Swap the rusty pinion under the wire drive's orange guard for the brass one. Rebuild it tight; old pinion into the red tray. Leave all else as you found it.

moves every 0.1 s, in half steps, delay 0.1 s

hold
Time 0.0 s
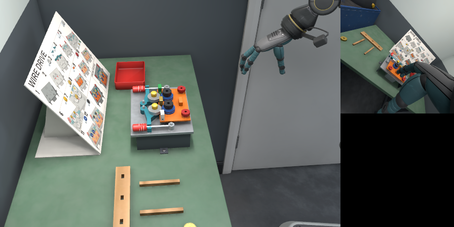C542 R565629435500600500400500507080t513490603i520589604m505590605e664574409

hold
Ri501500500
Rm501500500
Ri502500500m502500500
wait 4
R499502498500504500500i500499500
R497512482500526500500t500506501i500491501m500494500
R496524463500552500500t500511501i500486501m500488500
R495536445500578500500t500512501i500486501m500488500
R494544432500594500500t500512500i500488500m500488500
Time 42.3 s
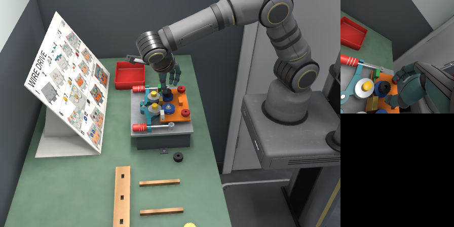C542 R502659459500600500567501574035t512516605i520563605m505563605e560596452

R497532503500572500500
R499532502
R499524502500514500500
hold
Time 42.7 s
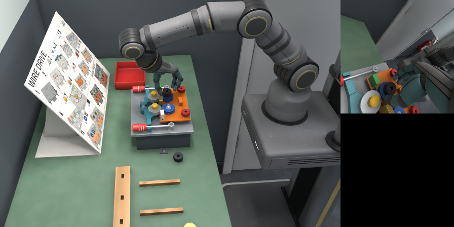C542 R501664460500600500590500543035t512516605i520563605m505563605e555601452

hold
hold
hold
Rt501506500i500495500m500495500
hold
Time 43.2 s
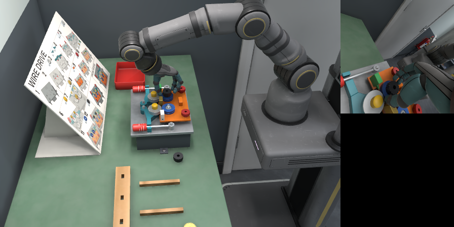C542 R501665460500600500591500542035t512516605i520563605m505563605e554601452

Rm500495500
Rt500504500i500495500m500495500
Rt500499500i500495500m500495500
Rt499500500i500499500m500499500
Rt501513497i499495499m500495498
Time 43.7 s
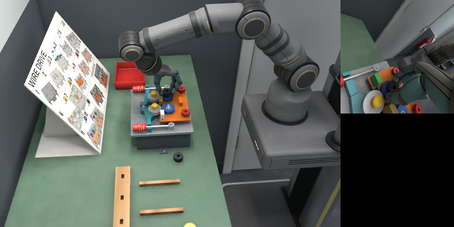C542 R501665460500600500591500542025t513520605i521557606m505557606e555601452

R498500499500496500500t503527490i498489496m500489495
R500500500500470500500t504534484i497484494m499484492
R500498500500440500500t504532485
R501498502500418500500t503532486i498482494m499483493
R501498502500406500500t501531486
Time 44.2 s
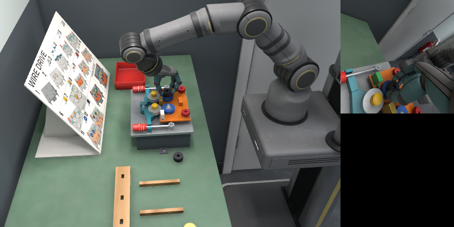C542 R501665460500600500582500557020t516524604i519557605m504556604e557599451

R499498502500400500500m501485494
R499498502500398500500t496532485
R499498502500398500500
R498498501500402500500t491530486
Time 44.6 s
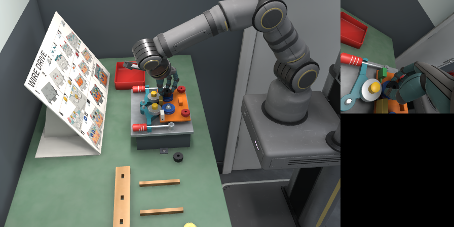C542 R501665460500600500543500590017t522525604i521555605m503554605e566592451

R498498501500428500500
R498498499500456500500
Rt492530485i497485494
Rm501483492
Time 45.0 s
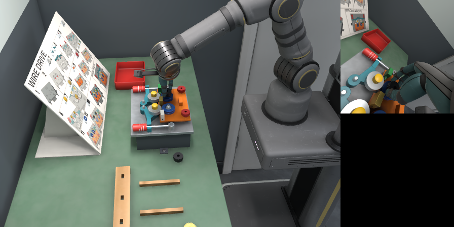C542 R501665460500600500507500600018t516525604i522554605m503557605e572589453

hold
hold
R505498504500454500500t500529487i496488496m501484493
R505498504500406500500t499526489i497490497m501485494
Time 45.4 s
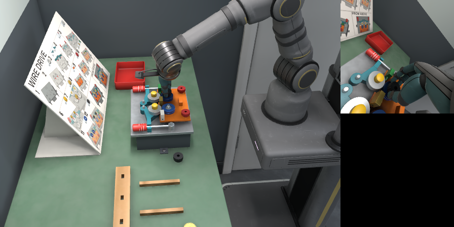C542 R501665459500600500504500600018t511524604i522553604m504557605e573589453

R505498504500364500500t500524490i497491497m501486494
R505498504500348500500t500523491i498492497
R505498504500344500500t500522492m500487495
R505500505500348500500t500521493i498493498
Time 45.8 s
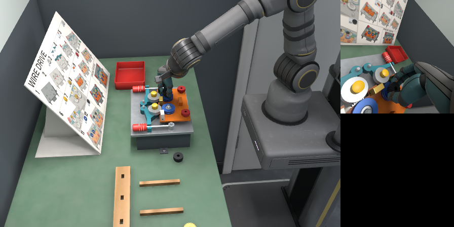C542 R501665459500600500441500580019t511523604i521553604m505557605e588583461

R505498505500362500500i498494498m500488496
R502498507499378502500
R500498506499394504500e523500544
R498498508499402504500t500519494i498492498m500487495
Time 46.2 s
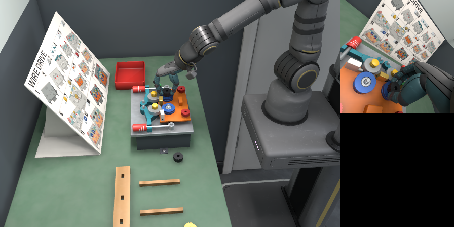C542 R502665459502600500402502519020t511524604i521554605m505558605e597583466

R498498508499406504500e490506557
R496498507499406502500t501519494e478508556
R496498507498406501500e469512560
R495496505498398501500e457522579
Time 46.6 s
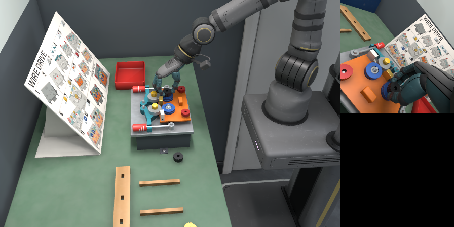C542 R502665459500600501405501469020t512523604i521554605m505558605e595584475

R495496505498388501500
R495498505498376499500
R495500505498362499500t499521493m500489496
R495500505501350498500
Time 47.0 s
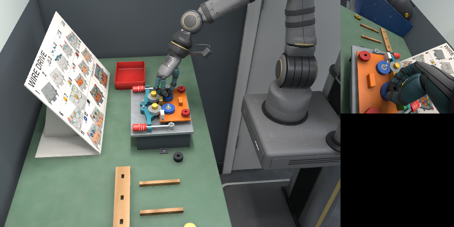C542 R502664459499600501439500421020t513522605i521553605m505556605e586591492

R495500503501342498500e369598576
R493500502501340498500
R493500502501338498500
R494500500501338498500e369580463
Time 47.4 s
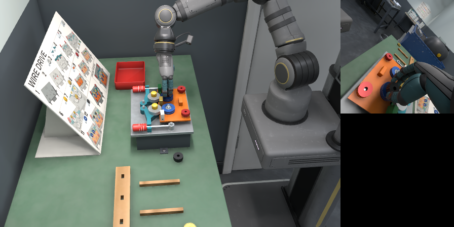C542 R502664460499600500518501402020t513522605i521554605m505556605e567605502

R494500500501336498500
R494498498501354498500
R495498496501400496500e440530448
R497498497501446496500
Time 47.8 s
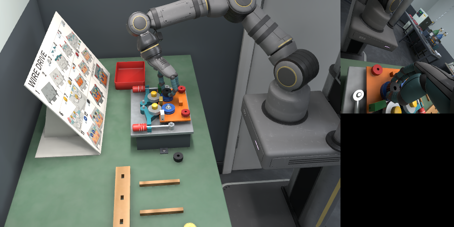C542 R502665460499600500585501447020t513523604i521554605m505557605e551614495

hold
hold
hold
hold
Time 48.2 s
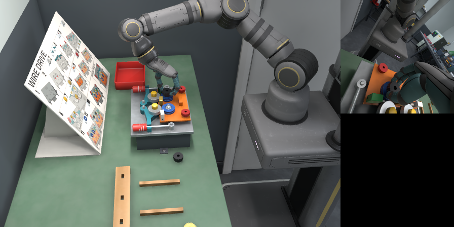C542 R502665460500600500592500461020t513523604i521554605m505557605e550615493

R498500499
hold
hold
hold
R499498496t499514496i498494498m500492497
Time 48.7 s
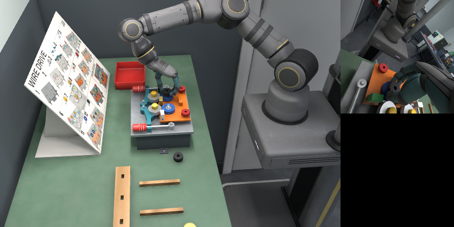C542 R502665460500600500592500461020t513523604i521554605m505557605e550615493

R497496495500508500500t500504499i499498499m500498499
R497490495500546500500t500499500i500501500m500501500
R497486495500592500500t500499500i500501500m500501500
R499484496500628500500t499498500i500501500m500502500e578450547
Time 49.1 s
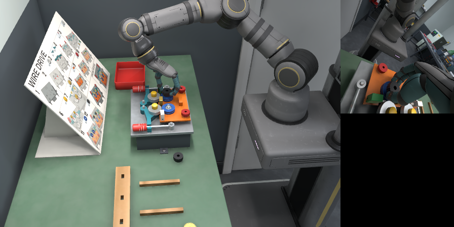C542 R501664460500600500587500451023t514521605i521557605m505558605e552614495

R500486500500646500500t499498500i500501500m500502500e602432545
R500490500498654499500t499495500i499505500m500505500e619420529
R499494502498658499500i499506500m500503500e628412504
R499496502496660499500i499504500
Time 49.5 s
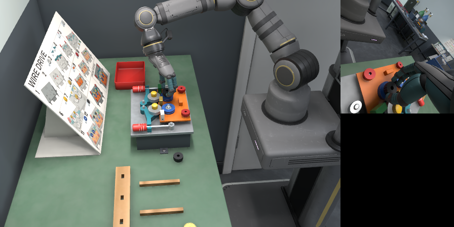C542 R501663459499600501532501405030t513518605i521560605m505562605e568603500

R499496502496658499500t500499500
R499498502496652499500e617410402
R499498504498646499500
R500504506498636499500e583436365
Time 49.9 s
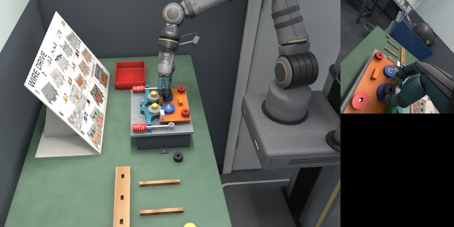C542 R501662459499600500453500412034t513516605i520563605m505563605e587588488

R500510506499626498500e564460395
R500514506499618498500e550478427
R499510504498610499500
R498504499500604500500
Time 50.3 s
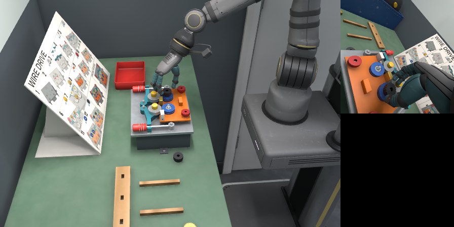C542 R502662460501600501408501462034t513516605i520563605m505563605e596583474

R499500498499600502500
R497500497499602502500
R496500499499608502500
R494498500501618504500
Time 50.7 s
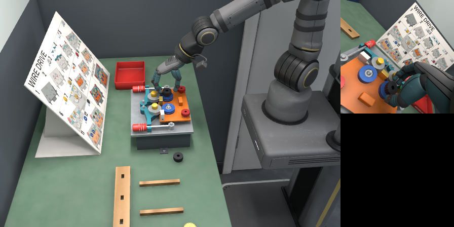C542 R502663460502600500401502515034t513516605i520563605m505563605e597582467

R493496502503630505500
R495496503503642505500
R496496501503650503500
R498496499501654502500
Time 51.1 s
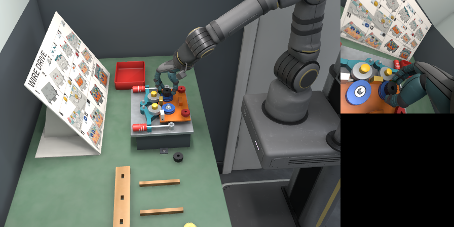C542 R501663460501600499433501574034t513516605i520563605m505563605e588583460

R501498498502656501500
R501500498502656501500
R501500498501656498500
R501500498501656498500
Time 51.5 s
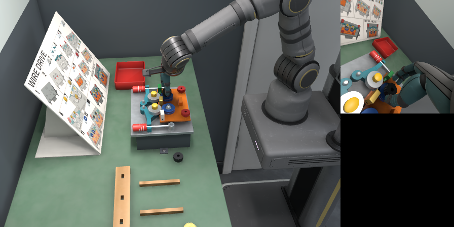C542 R501663460499600499509501600034t513516605i520563605m505563605e571590452

R501500498501654498500
R501502498501644498500
R501508498501604498500
R500514500
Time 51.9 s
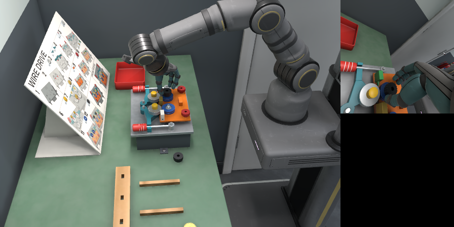C542 R501663460499600500578500563034t513516605i520563605m505563605e557599450

R500512500
R500508500
hold
hold
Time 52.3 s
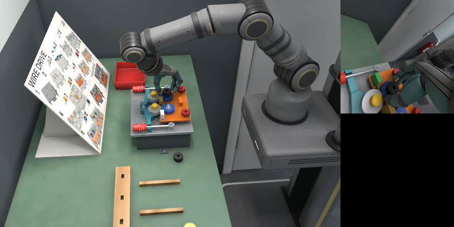C542 R501665460500600500588500548034t513516605i520563605m505563605e555600450

hold
Rt500504500i500496500m500497500
Rt500506500i500495500m500495500
Rt500506500i500494500m500495500
Rt500505500i500494500m500495500
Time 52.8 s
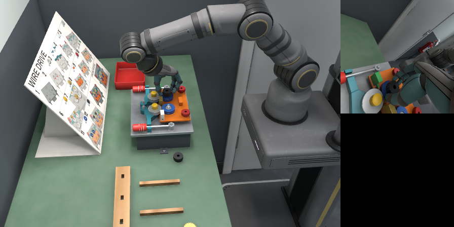C542 R501665460500600500588500548026t513520605i520558606m505559605e555600450

Rt500500499i500497500m500495500
R499500502500492500500t500505499i499497499m500498499
R499500502500452500500t501514496i499494498m500495497
R498500501498404499500t502522494i498491497m500492496
R499498502500366500500t502522493i499490497m500491496
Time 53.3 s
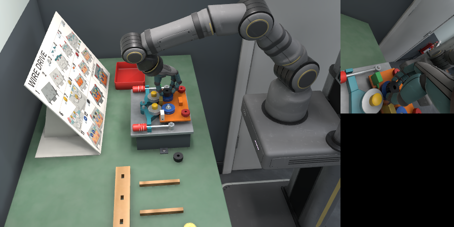C542 R501665460500600500581500558023t513521604i520557605m505557605e558598449

R499496502500346500500i499489497
R500496500500338500500
R500496500500336500500m499491497
R500496500500334500500i498491497
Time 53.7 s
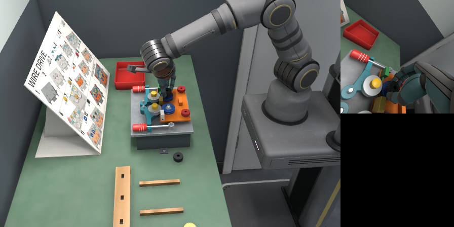C542 R501665460500600499515501599021t513522604i520556605m506557605e573588452

R500498500502334501500
R500498500502334501500
R500498500500338500500
R500498500500354500500
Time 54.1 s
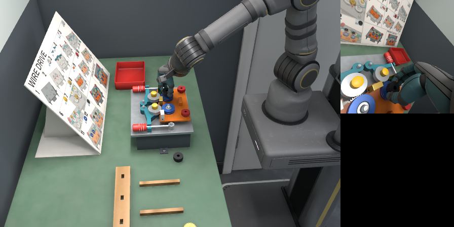C542 R501665460501600500433501574021t513522604i520556605m505556605e590583462

R500496500499372502500
R499496502499388504500e533502546
R498496501499398504500
R497496503499404504500e500508568
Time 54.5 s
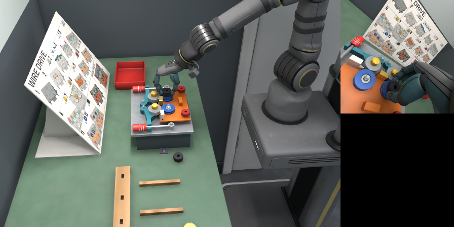C542 R502665460502600501401502514021t513523604i520557605m505557605e597583468

R497494503499406504500
R495494503499400502500
R496494501499382502500t500519493i499489497e456546643
R496496501500360500500
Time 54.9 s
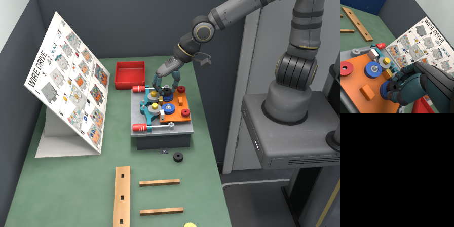C542 R502664460500600501407500464021t514523604i520557605m505557605e595585483

R496500501498344499500
R497504503501338498500
R497506503501336498500
R497504503500334500500t499521493i499492498
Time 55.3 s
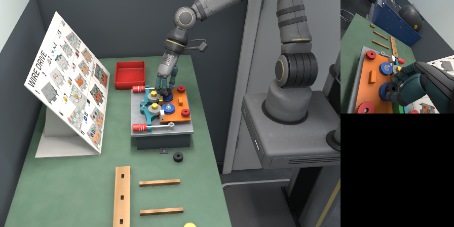C542 R502664459500600500462500408021t514521604i520555605m505556605e580601506

R497504503500334500500
R495502503500348500500
R496502501502394499500
R496502501502440499500
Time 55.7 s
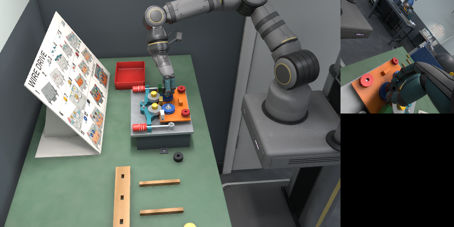C542 R502664460499600499544499410021t514521604i520555605m505555605e560615505

hold
hold
hold
hold
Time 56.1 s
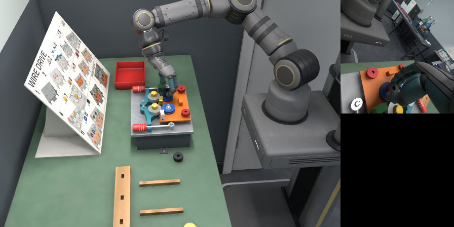C542 R502664460500600499559499419021t514521604i520555605m505555604e557616504

R498500499500500500500
Rt497521494m500493498
hold
hold
Rt498516495i499494498m500495498
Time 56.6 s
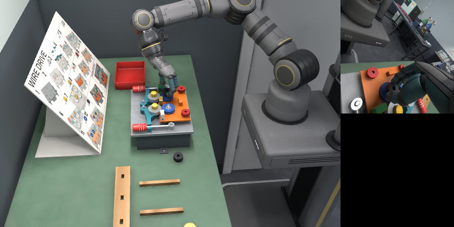C542 R502664460501600499560499420021t513521604i520555605m505555605e557617504

R496500501501510502500t500506499i500498500m500498500
R496496501501550502500t501500500i500501500m500501500
R496490501502598501500t500499500i500502500
R498488501502636501500t500498500i500502500m500502500
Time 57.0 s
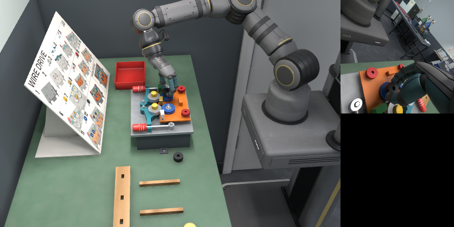C542 R501664459500600499550500413024t514520605i521556605m505556605e561614506

R499488502500656500500t500498500i500502500m500503500e638406505
R501492502500664500500t500496500i500504500m500505500
R501496502500666500500
R501500504498664499500t499499500i499504500
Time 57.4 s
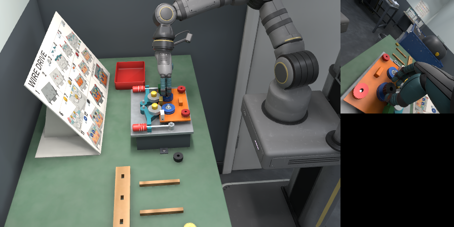C542 R501662459500600501473501404030t513517605i521559605m505560605e582599504

R501502504498660501500
R500506506500646500500e575418336
R501512504500630500500m500501500e549446354
R499514502500616500500e527470381
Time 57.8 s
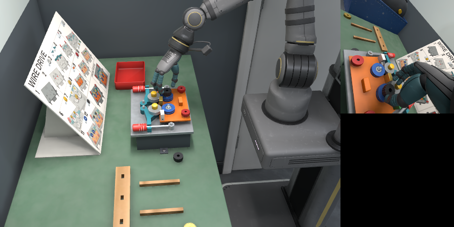C542 R501661460500600501410500456033t513516605i520562605m505562605e597585481

R500512500498610499500e511484408
R498508499498606499500
R498506499498608501500
R496502501499620502500
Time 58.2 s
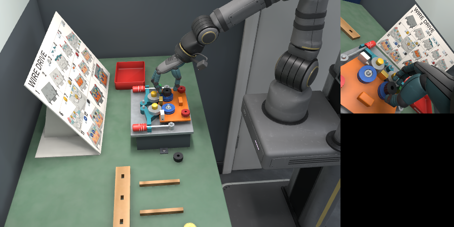C542 R502663460502600500401502513033t513516605i520562605m505562605e597583469

R494498500501638502500
R494496500503652503500
R496496501503662503500
R498498499503664503500
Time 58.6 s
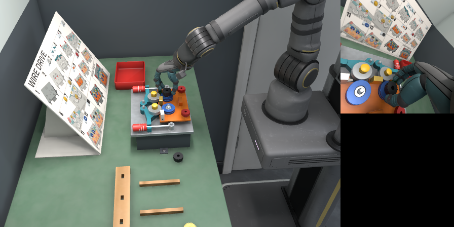C542 R501663460501600499434502575033t513516605i520562605m505562605e587583459

R501498498502666501500
R501500496502666501500
R501500496500666500500e388566440
R501500496501664498500
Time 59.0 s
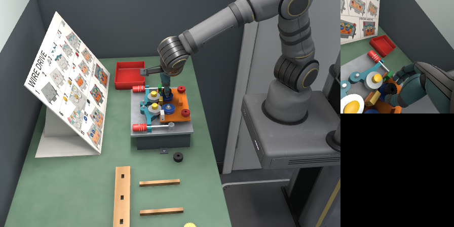C542 R501663460500600500516501599033t513516605i520562605m505562605e570591449

R501500496501662498500
R499504498501628498500
R499510498499582498500
R499510498
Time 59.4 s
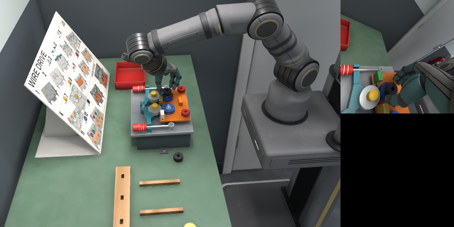C542 R501663460500600501582500557033t513516605i520562605m505562605e557600446

R500508500
hold
hold
hold
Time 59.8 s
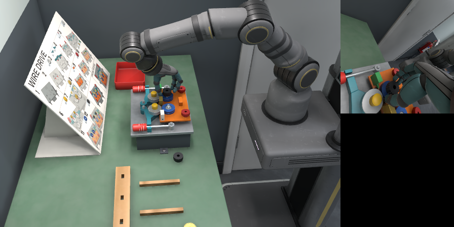C542 R501665460500600500588500548033t513516605i520562605m505562605e556601446

Rt500502500i500499500
Rt500506500i500495500m500496500
hold
Rt500505500i500495500m500496500
Rt500505500i500495500m500496500
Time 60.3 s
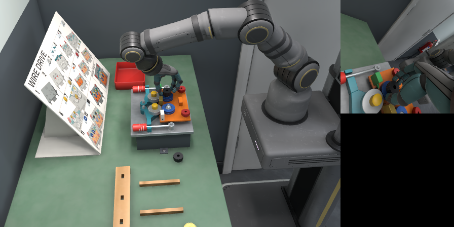C542 R501665460500600500588500548026t513520605i520558605m505559605e556601446

R500498500500492500500t500500499i501500500m500496501
R500498500499450502500t500502499i500499500m501500500
R500498500499404502500t501510498i499496499m500497499
R500498500499366502500t501518495i499491498m500494497
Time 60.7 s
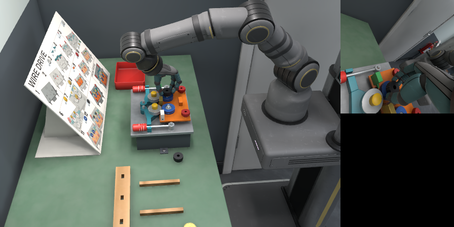C542 R501665460500600499581500558025t513521604i520558606m505558606e559599445

R499498502502346501500
R499498502502338501500t501518494i499491497m500492497
R499496502502334499500t501520494i499490497m500492497
R499496502502332501500t501521493
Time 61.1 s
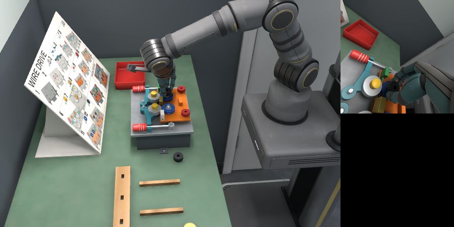C542 R501665460500600499516501599021t513522604i520556605m505557605e574589449

R500496500502332501500
R500496500500332500500
R500496500500336500500
R499496502501352502500
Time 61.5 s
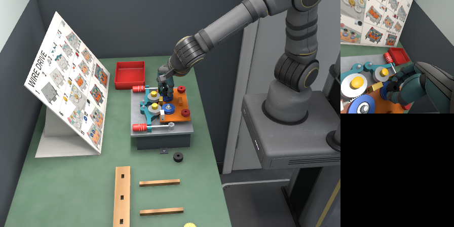C542 R501664460501600499434501575021t513522604i520556605m505557605e590583462

R499496502501368504500e556498561
R499496502501382504500
R498494501499390504500e515508573
R497492503499394504500
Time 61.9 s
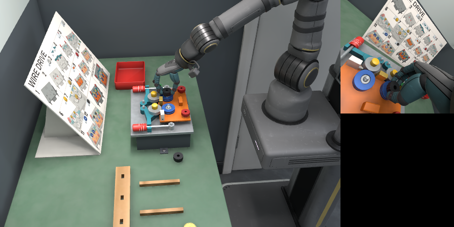C542 R502664460501600500401501513021t512523604i521556605m505558605e597583471

R497494503499392502500
R495494503499378502500t503520493i498490497m500491496
R496496501500362500500
R496500501500346500500
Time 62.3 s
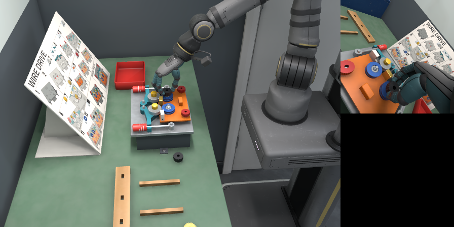C542 R502663460500600501410500456021t514523604i520556605m506557605e594589492

R498502501500338500500
R498504501500334500500
R497504503500334500500t498521493i499492498m499493498
R498502501501334498500
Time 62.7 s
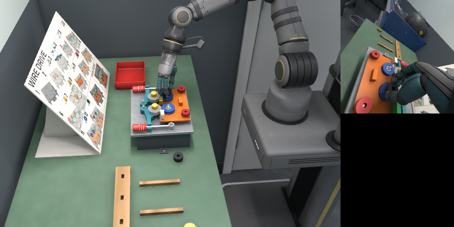C542 R502663460499600500474500403021t516522605i520555605m506556604e576608511

R498502501501338498500
R498502501501374498500
R498500501501422498500
Rt496521493m501494498
